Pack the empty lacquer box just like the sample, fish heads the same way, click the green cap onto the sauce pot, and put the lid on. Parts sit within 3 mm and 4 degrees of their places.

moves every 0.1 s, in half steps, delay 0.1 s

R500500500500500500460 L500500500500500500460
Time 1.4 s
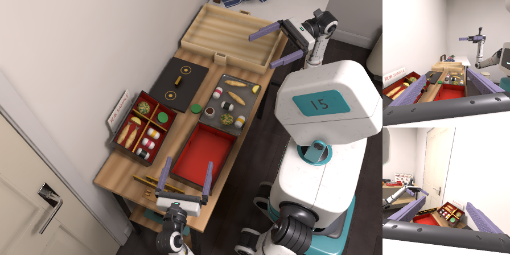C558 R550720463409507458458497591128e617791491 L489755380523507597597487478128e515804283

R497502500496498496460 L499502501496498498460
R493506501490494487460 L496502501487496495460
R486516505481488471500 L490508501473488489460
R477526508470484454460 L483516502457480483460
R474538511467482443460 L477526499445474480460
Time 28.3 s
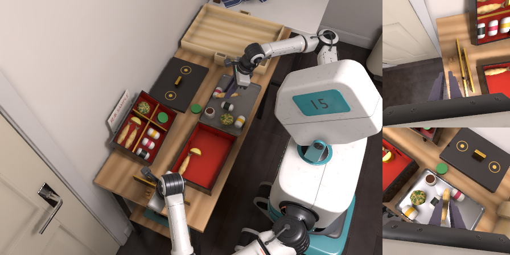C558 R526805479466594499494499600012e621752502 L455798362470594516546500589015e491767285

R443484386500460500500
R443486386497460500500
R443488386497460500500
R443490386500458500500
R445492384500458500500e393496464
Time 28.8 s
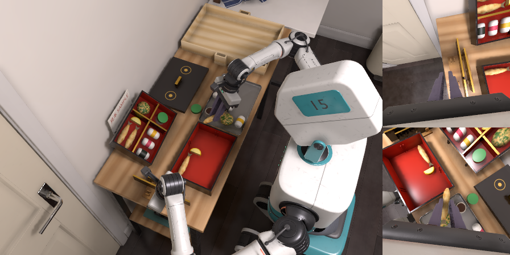C558 R511801447470594485456500590020e592751500 L455799362470594516546500589015e491768285

R446494386499460501500e399494455 L500500500
R445496387499460501500e402496447
R445498387499460501500e405500436
R447500390499460501500e411500427
R451502397499462501500 Le500506503
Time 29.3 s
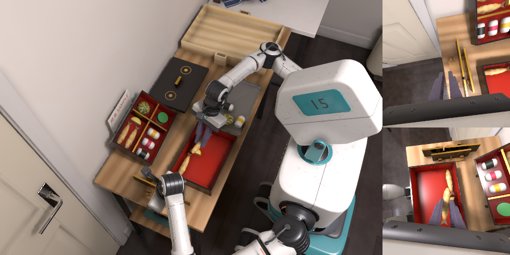C558 R496800416478594475425500566020e563750485 L455799362470594516546500589015e491767285

R464504424500472503500
R478508454500484503500
R491510481
R496514496
R499510501
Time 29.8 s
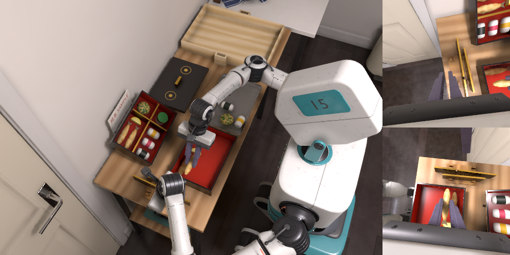C558 R488801398484594471412500548020e550751471 L455799362470594516546500589015e491768286

hold
hold
hold
R500510500
R500520500
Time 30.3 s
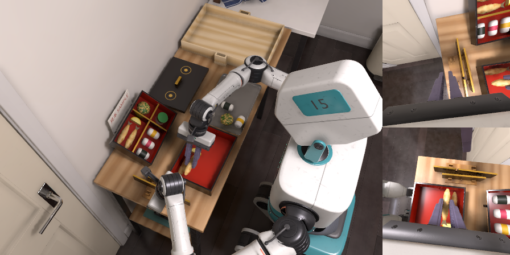C558 R488803398483594471413500548020e551752471 L455799362470594516546500589015e491768286

R500534500
R500546500
R500548500
R500542500
R500528500
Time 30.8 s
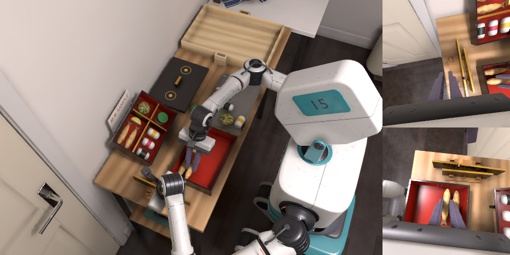C558 R488812398483594470413500548020e551757472 L455799362470594516546500589015e491768286

R500516500500500500505
R500508503
hold
R500500500
hold
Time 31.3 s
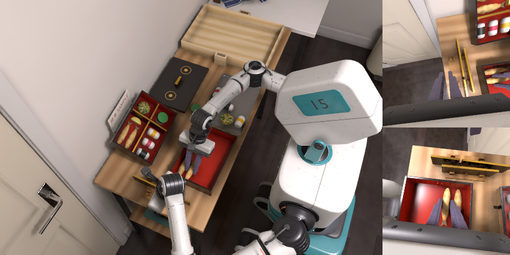C558 R488817398483594470413500548025e552759472 L455799362470594516546500589015e491768286

hold
hold
R500480500
R500458500
R500438500
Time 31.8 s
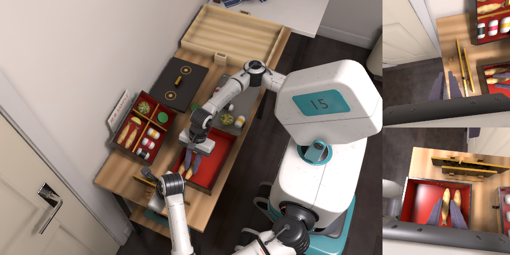C558 R488814398483594470413500548025e551758472 L455799362470594516546500589015e491768286

R501430501500502500540 L501500504
R508446514500512500540 L514504526e491490514
R519470532500524500540 L526510547e485488528
R537484562499546499536 L531514559
R552488589499566499500 L530516554e486504541
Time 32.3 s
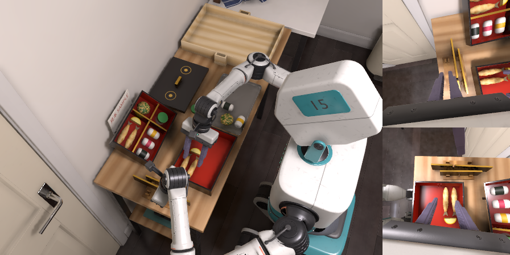C558 R491801403479594473420499560065e553751475 L459800369470594516546500589015e489767289

R561490605499578501500 L518510533e492500524
R565492609499582501500 L505502511e497496506
R568494609499582499500
R568494612499582499500e584484542
R570496613501582499500e585482537
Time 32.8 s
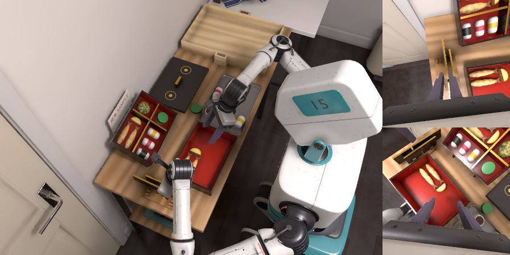C558 R508798432465593493482500598069e576748493 L462802375470594516546500589015e487767295

R571500612501582499500
R571500612501584499500 L500500500
R572502613501584499500
R572504611501580499500
R568506601501576499500
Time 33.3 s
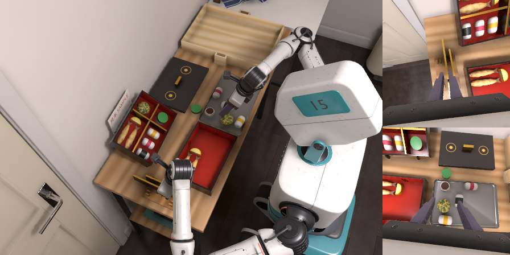C558 R527798463469593520556501583069e599746501 L462802375470594516546500589015e487767295

R552508575501556499500
R533510546501534499500
R515506522501518499500
hold
hold
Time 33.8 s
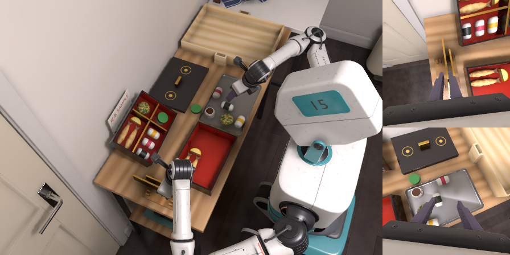C558 R537799477479593530583501556069e610748502 L462802375470594516546500589015e487767295

R500500500
hold
L501508501
L503524503
L503538503
L501542501501500501500
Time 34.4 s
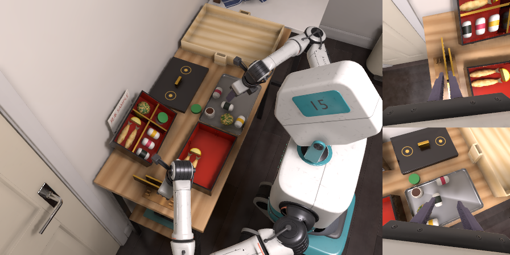C558 R537799477479593531583500556069e609748502 L462805375470594516546500589015e487768295

L501534501
L500522500
L500512500
hold
hold
